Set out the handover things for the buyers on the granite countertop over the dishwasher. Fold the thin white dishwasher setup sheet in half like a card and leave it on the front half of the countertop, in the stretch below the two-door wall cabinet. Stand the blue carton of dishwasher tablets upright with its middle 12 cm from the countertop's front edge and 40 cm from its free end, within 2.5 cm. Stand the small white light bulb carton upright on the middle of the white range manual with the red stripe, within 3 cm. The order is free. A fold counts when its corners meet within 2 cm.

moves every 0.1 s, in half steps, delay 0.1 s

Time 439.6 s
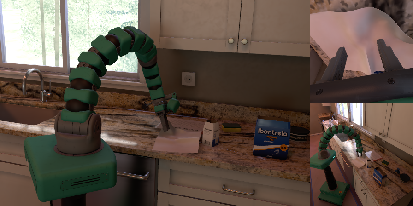C515 R519648649527593475518520596054e490539630

R500538500
R498526499
R499518497503500499500e505516498
R500514500507500499500e509510486
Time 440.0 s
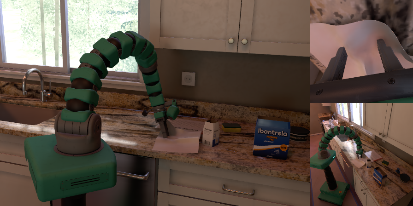C515 R519656649527593475518521596054e491544633

R500510500512500497500e508500484
R500506500517500497500
R501508498517498497500
R501508498519500498500
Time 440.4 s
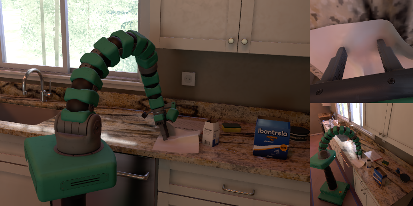C515 R519657649529594484518511598054e492544630

R499508497516500499500
R499508497512500499500
R498506499506500501500
hold
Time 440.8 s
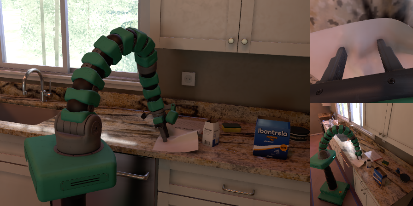C515 R519658649531595494518500598054e492541627

hold
hold
hold
hold
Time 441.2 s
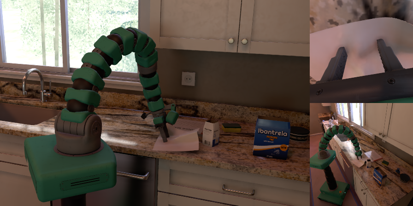C515 R519658649530595494518500598054e492541626

hold
R499504497500500500490
R499504497500500500490
R498504499500500500490
R500504500500500500492
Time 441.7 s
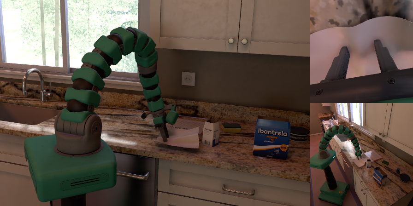C515 R519658649530595494518500598044e492541626

hold
hold
hold
hold
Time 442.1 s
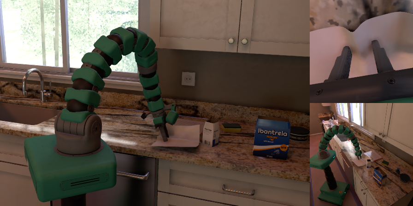C515 R519658649530595494518500598037e492541626

hold
hold
hold
hold
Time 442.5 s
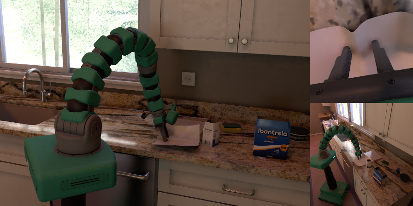C515 R519658649530595494518500598037e492541626

hold
R499488497
R499468497
R501446498
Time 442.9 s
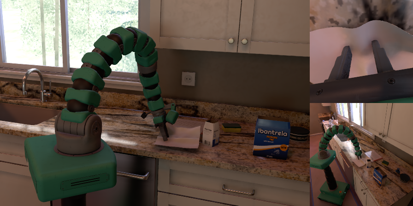C515 R519655649530595494518500598036e492539625

R501436498499500502500
R505426498501502507500e516458448
R512418497501502512500e528462432
R524412496504500520500
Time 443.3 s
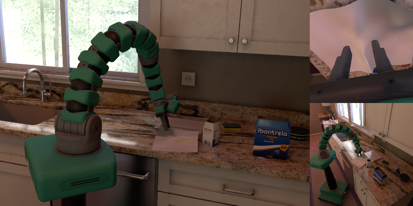C515 R521640649526596495518500598036e495530614

R529410496503500526500
R530416492504500529500
R525426494502500528500
R519444493503500521500
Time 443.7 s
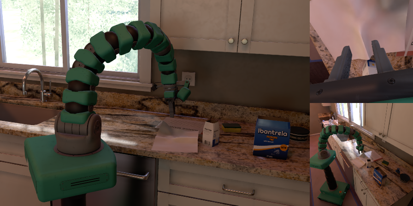C515 R526624648509600499518500598036e501526602

R510462498502500514500
R504478500
R498492499499500502500
hold
